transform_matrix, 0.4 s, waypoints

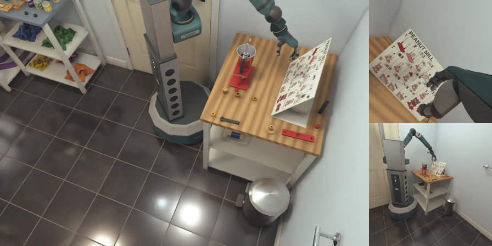R 409 -493 1045, -10 -5 -99, 68 -73 -3, 45, tips 15 17 124, 24 76 125, 7 77 125. Base. Camera -406 -1247 2125, 16 49 -86, 92 -40 -6
matrix: 0.722 0.684 -0.103 0.409 0.683 -0.728 -0.052 -0.493 -0.111 -0.033 -0.993 1.045; gripper: 0.045; thumb: 0.015 0.017 0.124; index: 0.024 0.076 0.125; middle: 0.007 0.077 0.125
base: 0.000 0.000 0.000

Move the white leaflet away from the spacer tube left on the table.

matrix: 0.599 0.791 -0.122 0.531 0.776 -0.612 -0.154 -0.596 -0.197 -0.002 -0.980 1.056; index: 0.024 0.077 0.125
